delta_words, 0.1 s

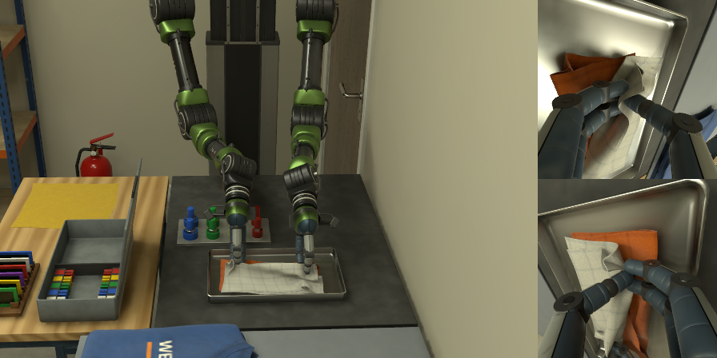R -57 1015 1498, 2 92 -39, 0 39 92, 0, tips 0 -2 140, 12 5 144, -12 4 145. L 114 1009 1453, 3 85 -52, 10 -52 -85, 0, tips 0 4 141, 12 -7 144, -12 -6 144. Base. Camera 1868, 1 46 89, 100 -2 0

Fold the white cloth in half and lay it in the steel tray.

R up 1t500492504i500505501m500506500 L right 1 up 1t500507503i500495501m500495501 B500500500
